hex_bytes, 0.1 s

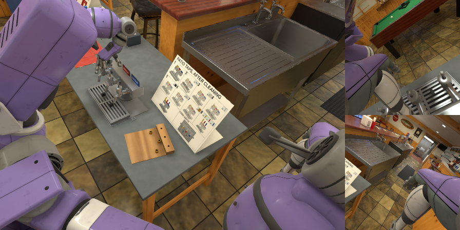R 283 335 209, 12 97 19, 69 -22 69, 96, tips 15 -12 123, 21 106 124, 4 106 125, -12 107 122. L -249 626 832, -3 100 3, 79 1 61, 72, tips 15 12 123, 15 -106 124, 6 -44 74, -10 -40 66. Base. Camera 857, 8 75 66, 99 -10 0

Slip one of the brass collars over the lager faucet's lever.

8008008008008008000008008008008008008008008008008008008007C080C7978087FE7395EC80079A80D80084081A800800800800800800800800800
